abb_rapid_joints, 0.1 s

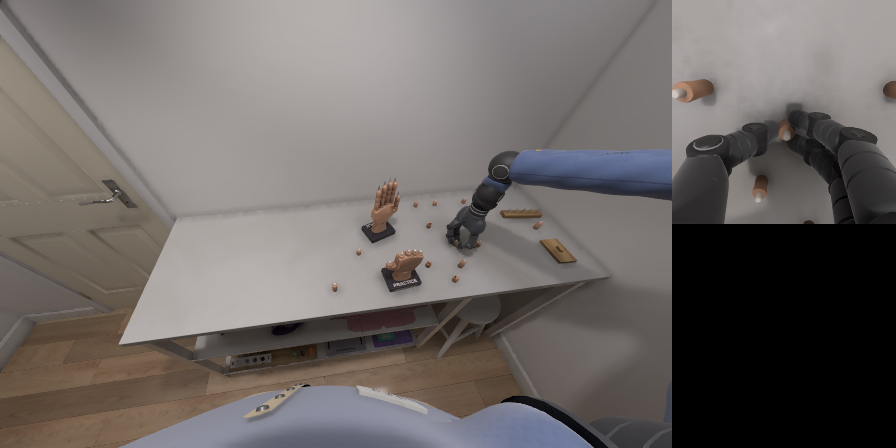R joints 98 58 -122 101 -64 -1 114, 708 -474 875, 0 0 -100, 95 30 0, 7, tips 0 -16 177, 15 13 178, -15 14 178. Torso joints 795. Base. Camera 135 -6 1609, 67 3 -75, 4 -100 -1
MoveAbsJ [97.9,58.3,-122.3,100.8,-64.0,-1.0,113.6], vmax, fine, tool0;
g_MoveTo 7.0;
Set_thumb [0.0,-16.1,176.7];
Set_index [15.2,13.2,178.3];
Set_middle [-15.2,13.6,178.4];
Set_torso [794.8];
Set_base [0.0,0.0,0.0];

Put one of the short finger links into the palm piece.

MoveAbsJ [98.5,58.5,-122.0,101.7,-64.8,-0.9,114.1], vmax, fine, tool0;
g_MoveTo 0.0;
Set_thumb [0.0,-13.1,175.6];
Set_index [15.2,10.3,177.5];
Set_middle [-15.2,10.3,177.4];
